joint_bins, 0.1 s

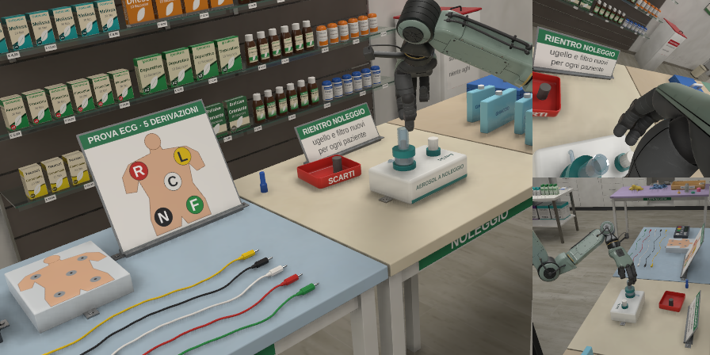R joints -40 10 108 -40 -109 69, 508 204 1034, 1 0 -100, 71 -71 1, 58, tips 19 18 149, 30 94 150, 8 94 150, -14 48 80. Torso joints 816. Base. Camera -395 1202 1452, 77 -51 -37, -59 -80 -12

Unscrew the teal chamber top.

126 133 115 127 124 145 128 128 128 128 128 128 128 128 128 128 128 128 128 128 128 128 128
